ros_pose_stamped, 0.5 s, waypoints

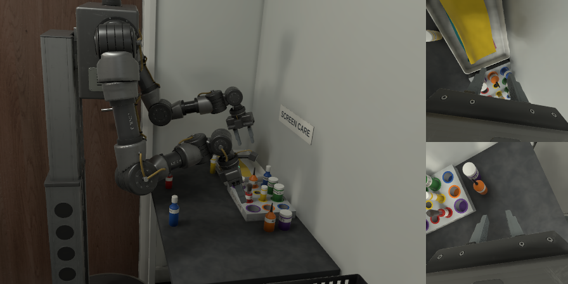R 481 -256 156, 41 -8 -91, -17 -99 1, 38. L 605 166 196, 34 -9 -94, 85 -41 34, 47. Base. Camera 99 -1439 797, 21 92 -34, 98 -19 7
right_pose: {position: {x: 0.4812, y: -0.2563, z: 0.1564}, orientation: {x: 0.973, y: -0.083, z: 0.214, w: 0.022}}
right_gripper: {position: 0.0379}
left_pose: {position: {x: 0.6053, y: 0.1656, z: 0.1962}, orientation: {x: 0.831, y: 0.527, z: 0.120, w: 0.128}}
left_gripper: {position: 0.0471}
base: {forward: 0.0000, left: 0.0000, turn_left: 0.000}

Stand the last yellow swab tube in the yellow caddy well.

right_pose: {position: {x: 0.4813, y: -0.2562, z: 0.1565}, orientation: {x: 0.973, y: -0.083, z: 0.213, w: 0.022}}
left_pose: {position: {x: 0.5377, y: 0.2148, z: 0.1832}, orientation: {x: 0.943, y: 0.278, z: 0.172, w: 0.069}}
base: {forward: 0.0000, left: 0.0000, turn_left: -0.001}
